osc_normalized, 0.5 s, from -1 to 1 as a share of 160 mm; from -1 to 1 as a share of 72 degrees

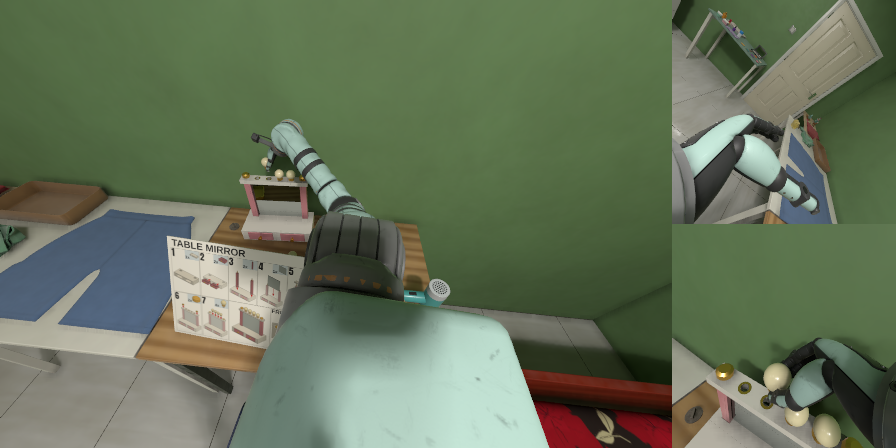R 373 -747 294, 47 12 -87, 21 -98 -2, 15, tips 10 24 105, 18 51 105, 4 51 104. L 407 108 362, 48 -88 1, -84 -46 29, 81, tips 13 10 103, 18 -89 104, 3 -89 105. Base. Head -80 45. Camera 29 -83 722, 9 -70 -71, -98 -17 5

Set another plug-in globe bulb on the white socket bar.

[-0.008, 0.001, -0.115, 0.012, -0.030, -0.011, 0.99, 0.009, 0.003, -0.004, 0.001, -0.006, -0.001, 0.000, 0.000, 0.000, 0.000, 0.000, 0.000, 0.000, 0.000, 0.000, -1.00, 0.000, 0.000, 0.000, 0.000, 0.000, 0.000, 0.000, 0.000, 0.000, 0.000, 0.000, 0.000, 0.000, 0.000]
